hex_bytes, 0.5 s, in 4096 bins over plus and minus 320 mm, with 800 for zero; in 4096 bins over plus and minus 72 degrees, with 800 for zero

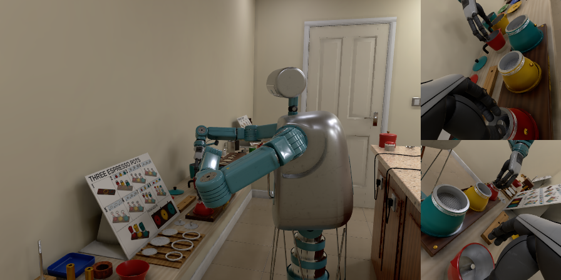R -52 447 1736, 0 100 0, -18 0 -98, 87, tips 15 -5 125, 24 98 126, 6 97 126. L -28 462 1398, 0 100 0, 45 0 -89, 14, tips 15 -31 123, 23 -59 125, 6 -61 125. Base. Camera 551, 0 16 99, 100 0 0

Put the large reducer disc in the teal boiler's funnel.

8008008008008008001748008008008008008008008008006E98FE7D37FF7FF7F3C8C7FF8068068047DF8008007EA803800800800
